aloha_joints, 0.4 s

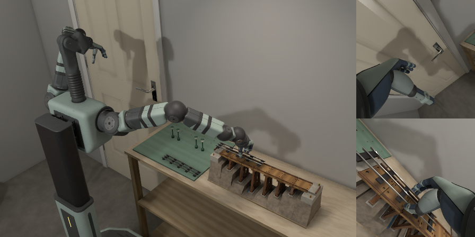R joints 148 60 -38 63 -25 -35 -46, 425 -663 1043, 2 5 -100, 100 -6 2, 31, tips 13 16 104, 20 60 105, 5 60 105, -9 35 47. L joints 161 -13 -54 100 -58 -28 6, 482 326 1309, 0 0 -100, -100 0 0, 81, tips 13 10 103, 18 -89 104, 3 -89 105, -11 -90 102. Torso joints 824. Base. Camera -821 -1270 2092, 67 53 -52, 59 -80 -6
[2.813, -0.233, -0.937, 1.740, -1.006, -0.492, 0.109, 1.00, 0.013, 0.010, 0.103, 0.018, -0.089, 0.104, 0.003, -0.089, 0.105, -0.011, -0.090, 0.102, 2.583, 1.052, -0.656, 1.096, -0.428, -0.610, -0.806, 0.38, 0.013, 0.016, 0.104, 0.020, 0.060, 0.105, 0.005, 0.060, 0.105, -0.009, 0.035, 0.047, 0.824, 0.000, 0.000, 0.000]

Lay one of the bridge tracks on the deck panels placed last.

[2.813, -0.233, -0.937, 1.740, -1.006, -0.492, 0.109, 1.00, 0.013, 0.010, 0.103, 0.018, -0.089, 0.104, 0.003, -0.089, 0.105, -0.011, -0.090, 0.102, 2.571, 1.047, -0.654, 1.105, -0.426, -0.592, -0.812, 0.20, 0.014, 0.037, 0.099, 0.019, 0.049, 0.103, 0.005, 0.049, 0.102, -0.009, 0.036, 0.047, 0.824, 0.000, 0.000, 0.000]
